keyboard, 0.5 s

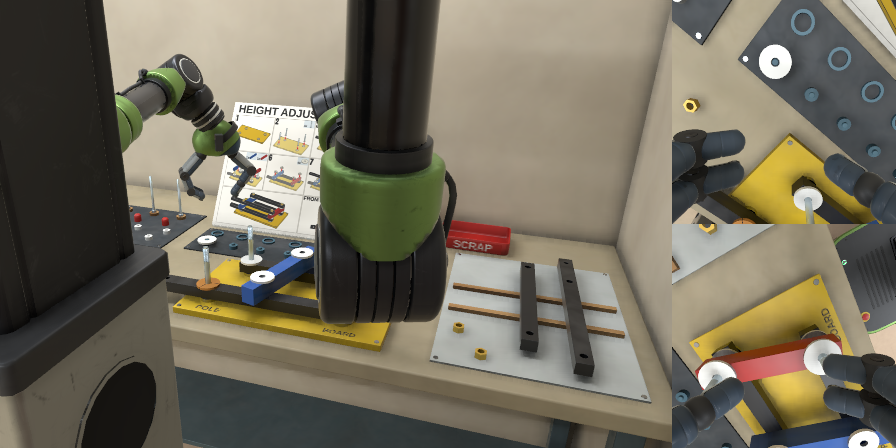R 56 363 802, -1 100 -2, -62 -3 -78, 50, tips 0 -34 131, 12 33 133, -12 33 132. L -229 370 1047, -4 100 -3, 94 4 33, 51, tips 0 35 131, 12 -33 133, -12 -33 132. Base. Camera 496, 1 38 93, 100 -2 0

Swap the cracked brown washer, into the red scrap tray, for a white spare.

R> a120 f3 w22 q10 L> a26 f64 w30 q9
